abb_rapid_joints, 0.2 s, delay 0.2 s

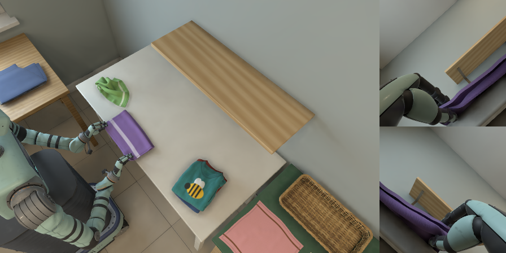R joints 12 25 -54 88 -91 -77 152, 448 -108 16, 97 10 -21, 21 0 98, 4, tips 14 29 106, 20 45 106, 3 45 107. L joints 5 25 -44 90 -105 -67 157, 446 144 15, 97 -11 -21, -22 0 -98, 3, tips 13 -27 107, 20 -43 106, 5 -44 107. Torso joints 230. Base. Camera 315 -739 1276, 33 39 -86, 77 -64 0
T_ROB_R: MoveAbsJ [12.0,24.7,-54.5,87.8,-91.5,-76.9,151.7], vmax, fine, tool0;
T_ROB_R: g_MoveTo 4.0;
T_ROB_R: Set_thumb [13.9,28.9,105.5];
T_ROB_R: Set_index [19.7,45.4,106.5];
T_ROB_R: Set_middle [3.0,45.5,107.0];
T_ROB_L: MoveAbsJ [4.7,24.6,-43.6,89.7,-104.7,-67.2,157.0], vmax, fine, tool0;
T_ROB_L: g_MoveTo 3.4;
T_ROB_L: Set_thumb [13.0,-27.3,106.5];
T_ROB_L: Set_index [19.9,-42.8,105.8];
T_ROB_L: Set_middle [5.1,-43.9,107.3];
Set_torso [230.4];
Set_base [0.0,0.0,0.0];

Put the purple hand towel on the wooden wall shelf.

T_ROB_R: MoveAbsJ [11.4,27.7,-53.1,97.7,-86.4,-70.1,141.6], vmax, fine, tool0;
T_ROB_R: g_MoveTo 0.0;
T_ROB_R: Set_thumb [14.5,49.3,98.0];
T_ROB_R: Set_index [16.3,29.8,99.8];
T_ROB_R: Set_middle [3.8,35.9,102.2];
T_ROB_L: MoveAbsJ [3.7,26.5,-41.4,99.1,-99.8,-58.2,145.7], vmax, fine, tool0;
T_ROB_L: g_MoveTo 0.0;
T_ROB_L: Set_thumb [14.8,-53.0,97.6];
T_ROB_L: Set_index [16.1,-29.0,100.1];
T_ROB_L: Set_middle [3.9,-34.8,101.7];
Set_base [0.2,0.0,0.0];
